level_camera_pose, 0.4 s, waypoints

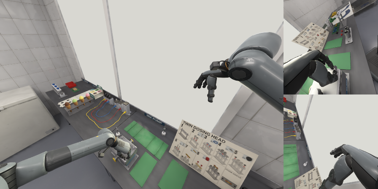R 292 236 381, 0 100 0, 4 0 100, 96, tips 17 -13 122, 29 106 123, 6 107 125, -18 107 121. L -112 696 304, -1 100 -1, -100 -1 5, 8, tips 22 -29 124, 25 -63 125, 6 -44 71, -13 -40 63. Base. Camera 835, 0 55 84, 100 0 0
R573559345500600500504500600096t500500500i500500500m500500500r500500500 L472674326499600499400499505008t500500500i500500500m500500500r500500500 B500500500

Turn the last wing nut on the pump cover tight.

L472668326499600499404499472012t496502499i500497501m500500502r500500502
